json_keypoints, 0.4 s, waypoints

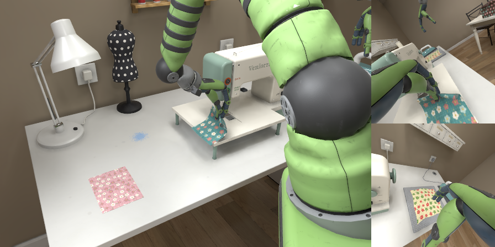R 740 13 317, 0 0 -100, 100 0 0, 118, tips 15 -28 141, 23 110 144, 6 110 144. L 488 446 137, 20 -22 -95, -68 67 -30, 0, tips 14 -34 146, 23 -45 144, 7 -46 144. Camera -355 335 608, 83 22 -51, 26 -97 -1
{"right": {"points": [740.4, 13.6, 437.0, 671.2, 13.4, 317.1, 809.3, 13.4, 316.8], "thumb": [15.1, -27.7, 140.8], "index": [23.2, 110.2, 143.8], "middle": [6.2, 110.4, 143.8]}, "left": {"points": [463.3, 472.0, 251.2, 480.9, 452.5, 133.7, 494.4, 439.1, 139.6], "thumb": [13.6, -33.8, 145.7], "index": [22.6, -44.9, 144.1], "middle": [6.6, -45.6, 143.9]}}

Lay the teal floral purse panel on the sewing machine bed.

{"right": {"points": [740.5, 13.4, 436.9, 671.2, 13.2, 317.0, 809.3, 13.2, 316.8]}, "left": {"points": [510.4, 417.5, 241.7, 541.8, 391.6, 128.4, 555.1, 378.3, 137.0], "thumb": [16.4, -49.9, 143.9], "index": [20.8, -35.9, 140.0], "middle": [6.1, -40.4, 141.2]}}
